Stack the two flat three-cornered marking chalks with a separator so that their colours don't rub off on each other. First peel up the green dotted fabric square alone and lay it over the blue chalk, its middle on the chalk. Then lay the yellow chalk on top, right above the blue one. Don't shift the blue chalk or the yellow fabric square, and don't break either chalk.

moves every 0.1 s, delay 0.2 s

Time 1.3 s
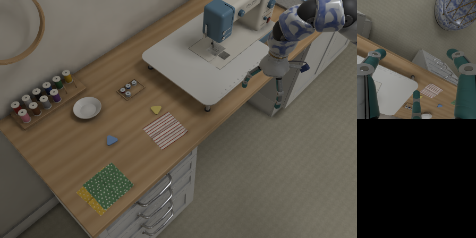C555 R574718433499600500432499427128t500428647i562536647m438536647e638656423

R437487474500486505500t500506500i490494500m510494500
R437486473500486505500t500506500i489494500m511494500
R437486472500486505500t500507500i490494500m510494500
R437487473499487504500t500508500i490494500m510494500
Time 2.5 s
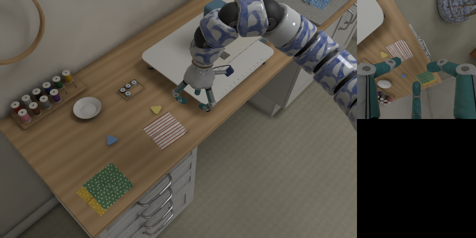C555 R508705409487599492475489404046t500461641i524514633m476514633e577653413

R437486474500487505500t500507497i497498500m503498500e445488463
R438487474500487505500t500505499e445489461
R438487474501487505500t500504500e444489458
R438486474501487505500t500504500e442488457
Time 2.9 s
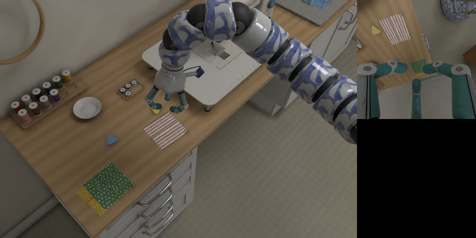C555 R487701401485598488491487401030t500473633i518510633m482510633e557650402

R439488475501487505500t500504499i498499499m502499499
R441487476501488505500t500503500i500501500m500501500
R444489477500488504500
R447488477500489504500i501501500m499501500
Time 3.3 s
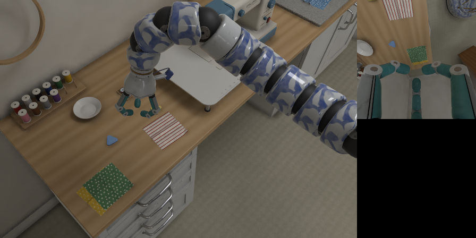C555 R468698394483597485505486401025t500478632i517510633m483510633e542646391

R450489479500489504500i501500500m499500500
R454489482501490504500
R467491488
hold
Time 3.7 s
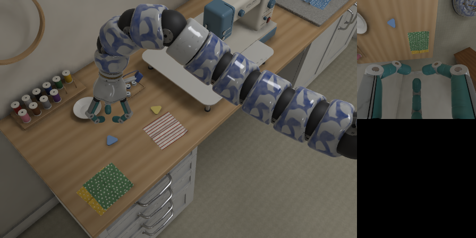C555 R448694386481596481521485403025t500480633i518511632m482511632e520637378

hold
R501499501501500501500
R501499501
hold
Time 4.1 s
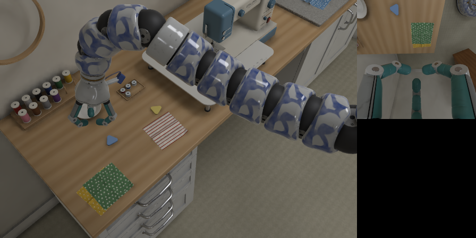C555 R441693384481596481525486404025t500480633i518510632m482510632e516634375

R500500499
R501503499e499502498
R501508499e499507498
R501513499e499513499
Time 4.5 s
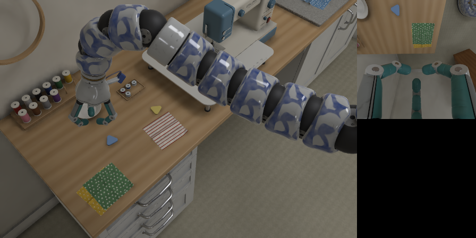C555 R441693384480596481525486404025t500480633i518510632m482510632e517635375

R501519499e499519500
R501524499e500523500
R501529499e500526500
R500526499e500524500
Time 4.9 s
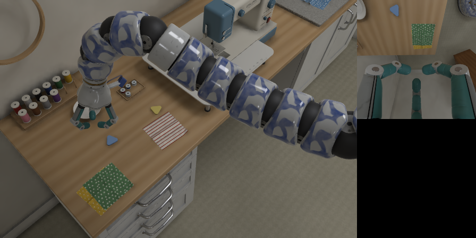C555 R441698384480596481525486404025t500480633i518510632m482510632e517638375

R500522499e499522500
R500521500e499522500
R501524499e499525500
R501525499e500526500
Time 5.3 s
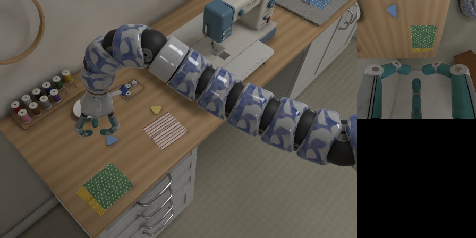C555 R441707384480596481525486404025t500480633i518510632m482510632e517647375

R501526499e500526500
R500524499e499525500
R500526499e499526500
R500525499e499526500
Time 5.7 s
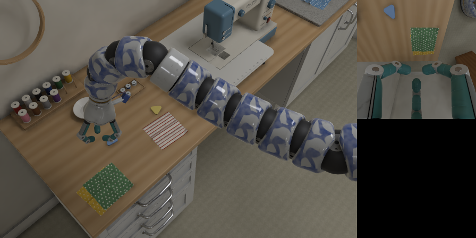C555 R441716384480596481525486404025t500480633i518510632m482510632e517657375

R501527500e500527501
R501524500e500525501
R501524499e500524500
R501521499e499522500
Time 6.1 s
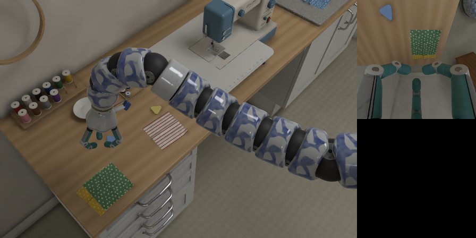C555 R441724384480596481525487404025t500480633i518510632m482510632e517664375

R501522499e499522500
R501521499e499521500
R500520499e499520500
R500519499e499520500
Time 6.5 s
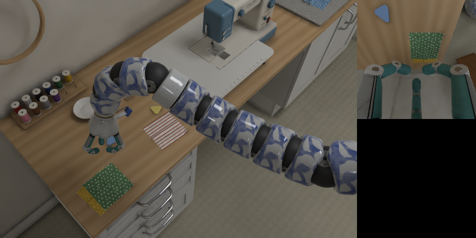C555 R441732384480596481525487404025t500480633i518510632m482510632e517672375

R500521499e499522500
R501522499e500523500
R501522499e500523500
R501522499e500523500
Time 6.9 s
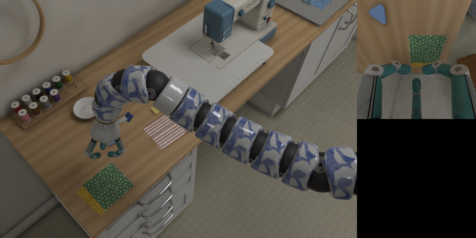C555 R441739384480596481525487404025t500480633i518510632m482510632e517679375

R501523499e499523500
R501522500e499522500
R500522500e499522500
R500522500e499523500
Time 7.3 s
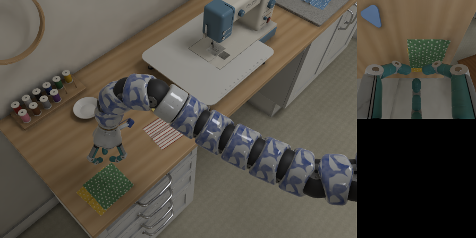C555 R441747384480596481525486404025t500480633i518510632m482510632e517687375

R500524499e499526500
R501524499e500526500
R501521499e499524500
R501516499e499518500
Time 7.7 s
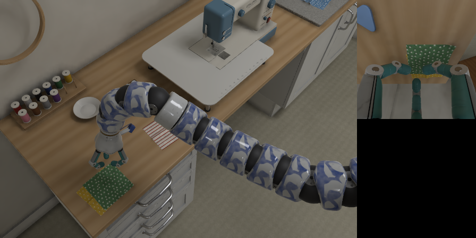C555 R441756384480596481525487404025t500480633i518510632m482510632e517697375

R501510499e500512500
Re499505500
hold
hold
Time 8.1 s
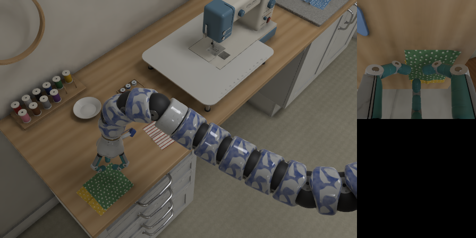C555 R441760384480596481525487404025t500480633i518510632m482510632e517701375

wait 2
R500501500
R501503500e501500498
R501505500e501499496
R502506500e499496493
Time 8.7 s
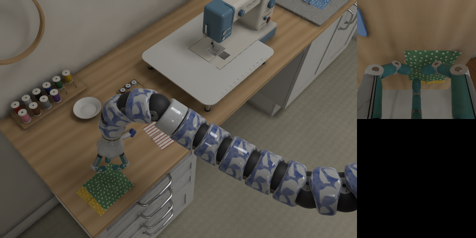C555 R441760384480596481525486404025t500480633i518510632m482510632e517702375

R502506501500500500500e499495494
R502507500e499495493
R502506501e499494493
R502506500e500496493
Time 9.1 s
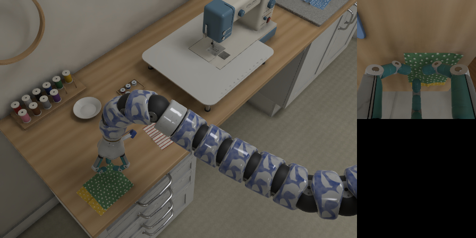C555 R442763385480596481525486404025t500480633i518510632m482510632e517700373

R502506500e498495493
R502506500e498496494
R501505501e497492493
R500505500e497492493
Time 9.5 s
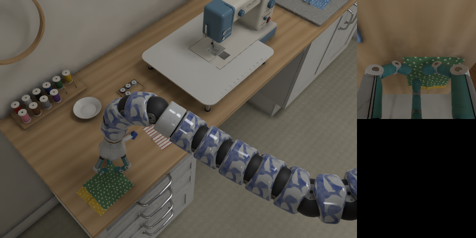C555 R442765385480596481525486404025t500480633i518510632m482510632e516699371

R501506499500499500500e497494495
R502508499e498497497
R502507500
R501506500
